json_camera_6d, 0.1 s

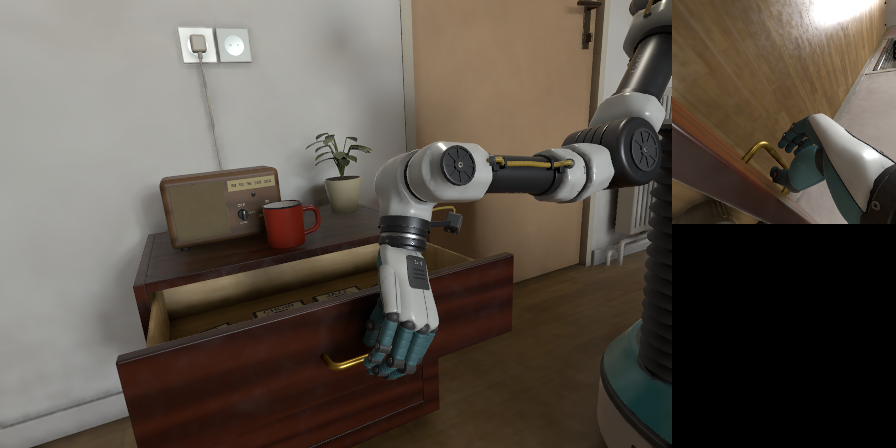R 57 166 484, -46 81 36, 40 55 -74, 30, tips 15 24 125, 21 69 125, 4 69 125, -13 70 121, -27 72 109. Camera 337, -9 -97 -24
{"arm": {"position": [0.057, 0.166, 0.484], "rotation": [0.793, 0.199, 0.576, 0.397, 0.549, -0.736], "gripper": 0.030, "thumb": [0.015, 0.024, 0.125], "index": [0.021, 0.069, 0.125], "middle": [0.004, 0.069, 0.125], "ring": [-0.013, 0.070, 0.121], "little": [-0.027, 0.072, 0.109]}}

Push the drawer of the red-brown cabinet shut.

{"arm": {"position": [0.057, 0.175, 0.491], "rotation": [0.794, 0.201, 0.574, 0.395, 0.547, -0.738], "gripper": 0.030, "thumb": [0.015, 0.025, 0.124], "index": [0.021, 0.068, 0.125], "middle": [0.004, 0.070, 0.125], "ring": [-0.013, 0.071, 0.121], "little": [-0.027, 0.072, 0.109]}}
